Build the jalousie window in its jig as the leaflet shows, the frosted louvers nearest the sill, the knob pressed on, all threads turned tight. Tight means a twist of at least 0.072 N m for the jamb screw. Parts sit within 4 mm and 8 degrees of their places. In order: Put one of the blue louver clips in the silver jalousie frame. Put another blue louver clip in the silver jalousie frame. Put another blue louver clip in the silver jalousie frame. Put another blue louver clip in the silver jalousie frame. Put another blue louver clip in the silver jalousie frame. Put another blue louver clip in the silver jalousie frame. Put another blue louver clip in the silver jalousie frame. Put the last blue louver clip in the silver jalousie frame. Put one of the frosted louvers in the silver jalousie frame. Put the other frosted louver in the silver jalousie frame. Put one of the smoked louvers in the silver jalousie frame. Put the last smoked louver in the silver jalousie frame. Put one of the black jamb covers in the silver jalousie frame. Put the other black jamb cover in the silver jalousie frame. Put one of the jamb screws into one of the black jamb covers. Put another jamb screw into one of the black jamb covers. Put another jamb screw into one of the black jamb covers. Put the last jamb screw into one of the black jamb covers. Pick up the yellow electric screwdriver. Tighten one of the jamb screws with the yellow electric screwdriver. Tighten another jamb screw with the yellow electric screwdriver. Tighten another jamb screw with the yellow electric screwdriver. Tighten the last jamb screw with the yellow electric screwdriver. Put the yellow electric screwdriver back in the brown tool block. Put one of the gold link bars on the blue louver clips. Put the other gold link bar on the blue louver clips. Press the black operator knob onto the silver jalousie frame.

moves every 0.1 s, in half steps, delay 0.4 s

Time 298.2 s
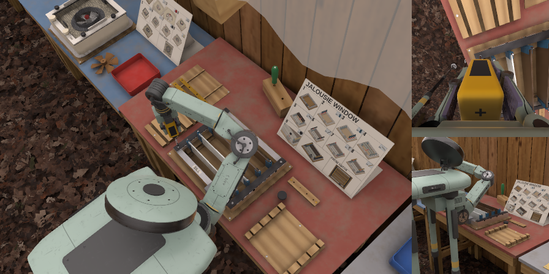C558 R422831465501600500593500537041e496798422

hold
R500512502500506502500
hold
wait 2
R500508502500500502500
R500504502500496502500
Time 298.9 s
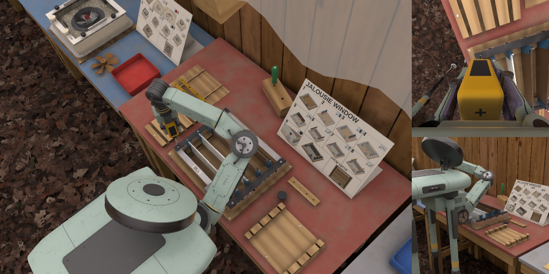C558 R422831465501600500593500538041e496798422

R500488502
R502466502
R509438503
R521432503
R538454508
R547478513
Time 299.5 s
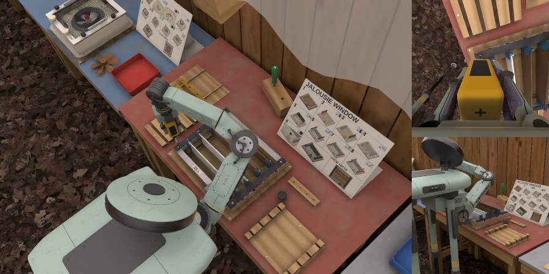C558 R422830465500600499592501539041e497799423

R543492513500502500500
R532498507
R517500503
hold
hold
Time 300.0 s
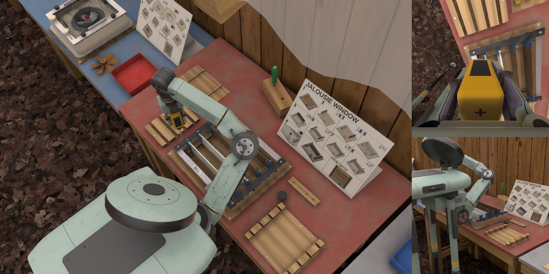C558 R431818467499600500592501539041e497795419

hold
B501501500
B507506500
B518514500
B530524500
B538530500
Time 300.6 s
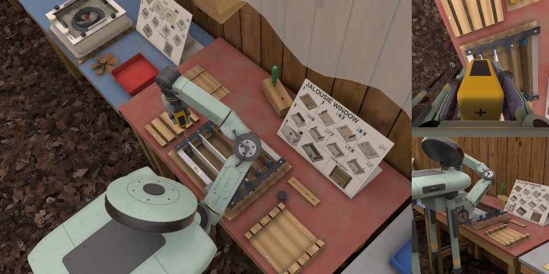C558 R434818468500600500592500538041e499796418

B540533500
B537530500
B530524500
B519515500
hold
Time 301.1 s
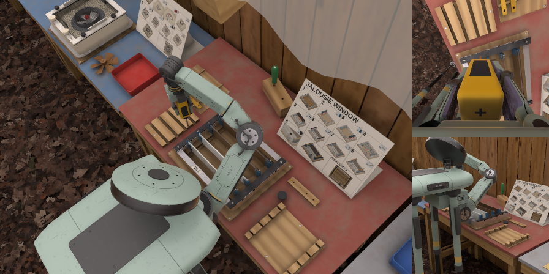C558 R437819485500600500592500538041e503796438

hold
hold
R500498500
hold
hold
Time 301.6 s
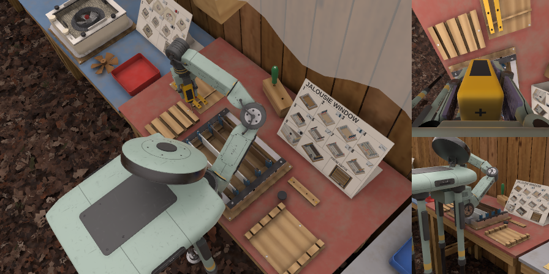C558 R440819500499600500592501538041e505796450

R521500505
R544506511
R568510517500502500500
R582512521
R589514524500502500500
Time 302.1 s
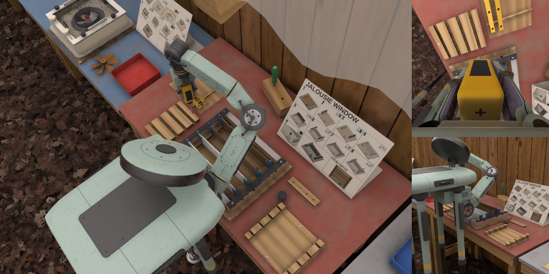C558 R440818499500600500592500538041e505796449

R591516524500502500500
R582518521
R568518517502502498500
R549518512
R528516508
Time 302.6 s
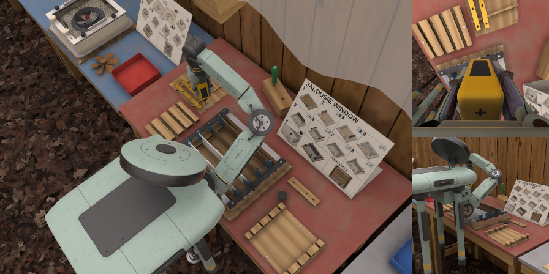C558 R460822504499600500593501537041e516802443

R511510504
R504502501500502500500
hold
hold
hold
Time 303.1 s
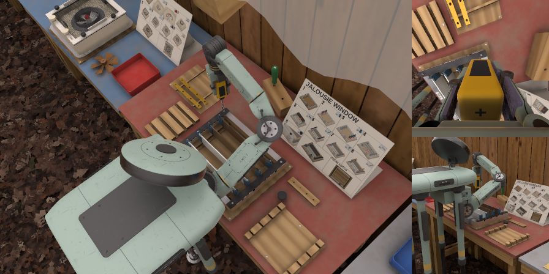C558 R474827508500600501593500536041e520806440

hold
R498498498
hold
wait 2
R500500498
R500506498500500498500
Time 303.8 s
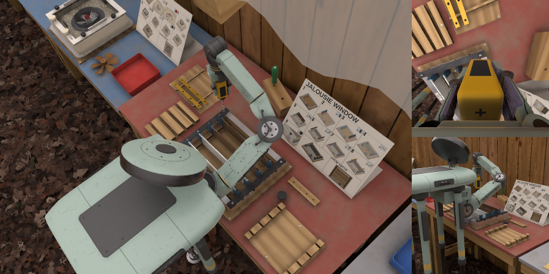C558 R474827508500600501594500535041e520806440

R500510500
R500512500
R500512500
R500512500
R502512500
R502514500
hold
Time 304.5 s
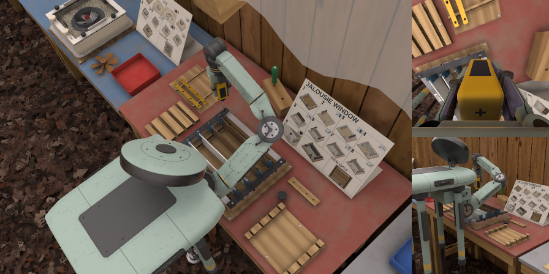C558 R474830508501600501594499535041e521807440

R500512500
hold
hold
hold
hold
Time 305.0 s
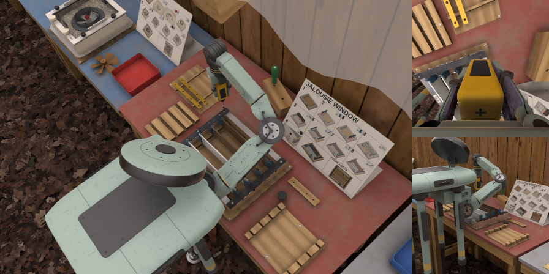C558 R474830507500600502594499535041e521807440

R502512502
hold
R500512500
R500512500
hold
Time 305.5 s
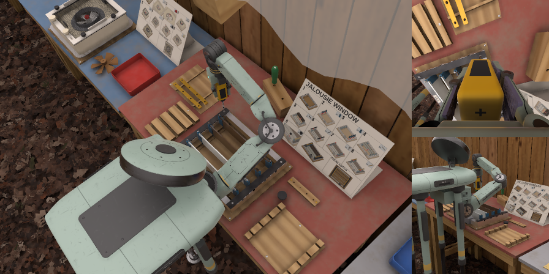C558 R474830507501600502594499535041e521807440

hold
R502512500
hold
R500512500
hold
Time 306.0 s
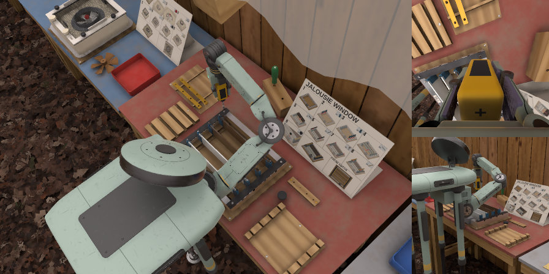C558 R474830508501600502594499535041e521807440

R500512500
R502512500496498501500
hold
R500512500
R500514500
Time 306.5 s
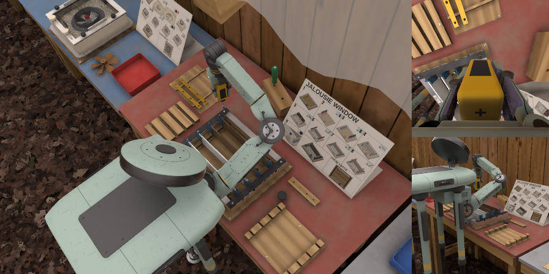C558 R474831508501600502594499535041e521807440

hold
R500512500
hold
hold
R502512500
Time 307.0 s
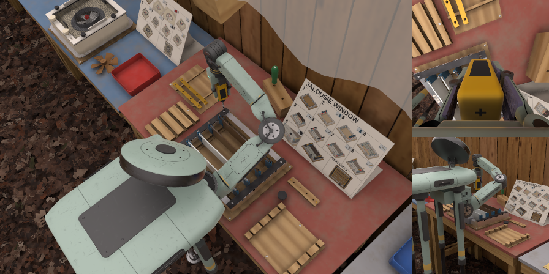C558 R474831508500600501593499536041e521807440

hold
R500512500
R500514500
hold
hold
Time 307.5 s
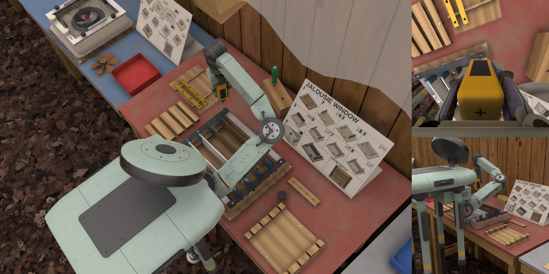C558 R474831508500600501593499536041e521807440

hold
hold
hold
hold
hold
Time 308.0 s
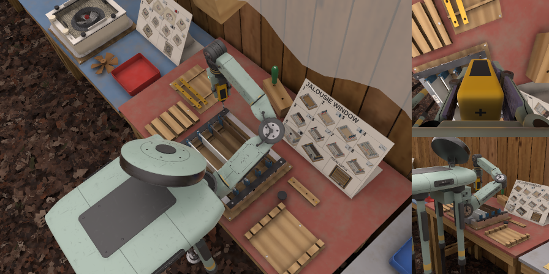C558 R474831508500600501593499537041e521807440

hold
hold
hold
hold
R502510500498500500500
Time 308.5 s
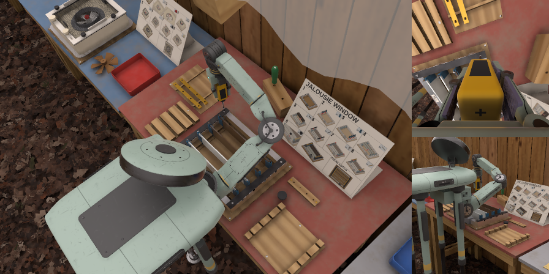C558 R474831508501600501592499538041e521807440

R502504500498498500500
R504484501496498501500
R512464502
R543456505
R577468512e507486479
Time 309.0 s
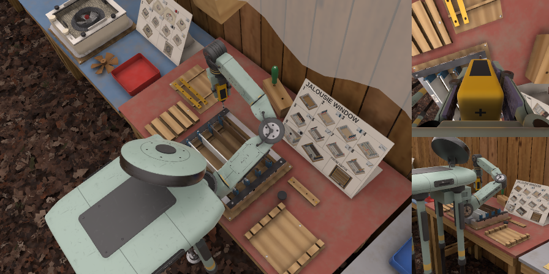C558 R474831508500600501592499539041e521808440

R598484516502502500500e512488472
R602492516e510490476
R602496516500502498500e507494481
R602498516e504496487
R602498516502502500500e504498489
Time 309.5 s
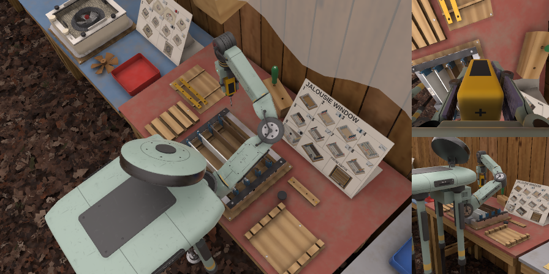C558 R489824510500600500592500539041e522804437

R600498516e500498498
R604500517502502498500e495498507
R600502518e490498516
R592504515e489500520
R579506513500502498500e485506523
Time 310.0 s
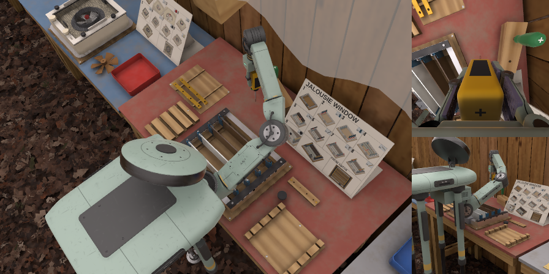C558 R513823514499600500593501537041e523803434

R554510509e490508516
R535512506e495506509
R517508503502500498500
hold
hold
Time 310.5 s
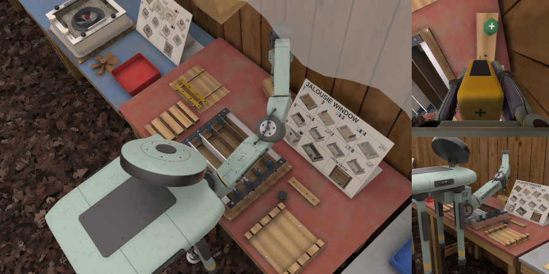C558 R537825518499600500593501536041e520804439

hold
R500500502
R503502504
R502504502
R500506500
R500508500
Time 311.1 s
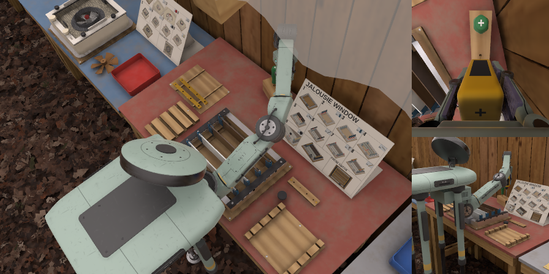C558 R541827518500600500593500536041e520805440

R500508500
R500508500
R500506500
R500506500
R500506500
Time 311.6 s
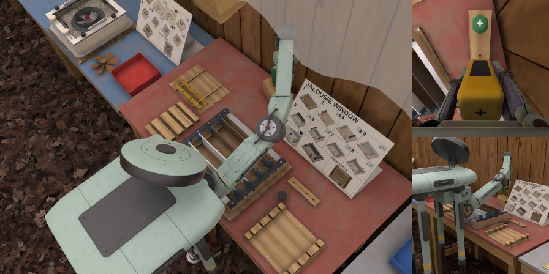C558 R541829519500600500593500536041e521806439

R500504500
R500500500502500500500
hold
hold
R500516500
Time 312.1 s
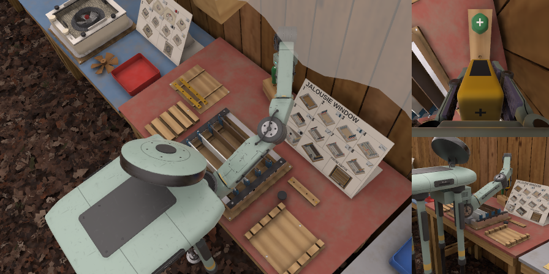C558 R541831519500600500593500536041e522807439

R500534500
R500546500
R500546500
R500540500
R500530500
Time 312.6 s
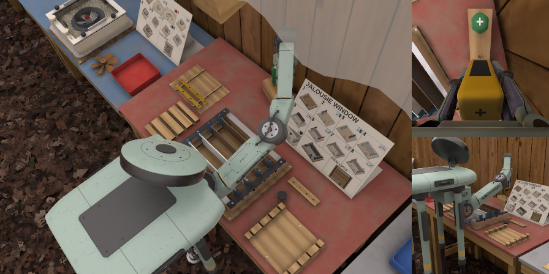C558 R541834519500600500593499536041e524809437

R500516500
hold
hold
hold
hold
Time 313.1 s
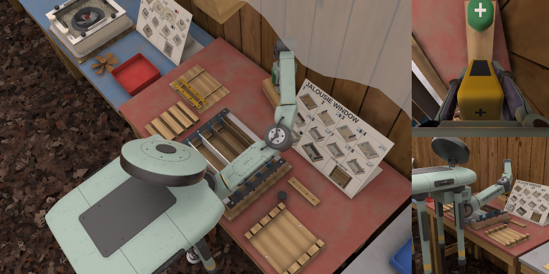C558 R541844519500600500593500536041e528813434

R500500502500500500520
hold
R500502500
hold
hold
hold
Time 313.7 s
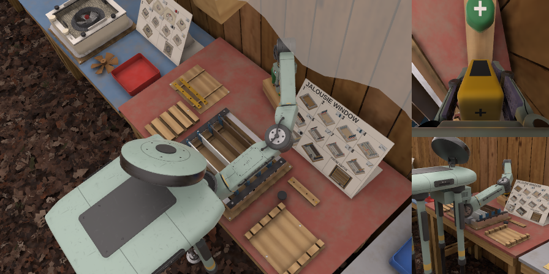C558 R541844519500600500593500536048e528813435

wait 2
R500472500
R500442500
R498414500
R496400501
R476408504500498500500e448446531
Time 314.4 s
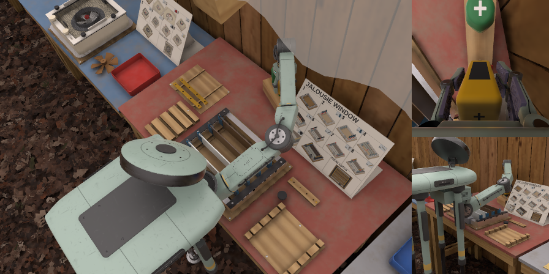C558 R541844519500600500593500536061e527813435

R451430510500496498470e453448520
R424460517500494498500e467464507
R400488522500494500500e482482503
R392508524500494500500e493492505
R390510524500492500500
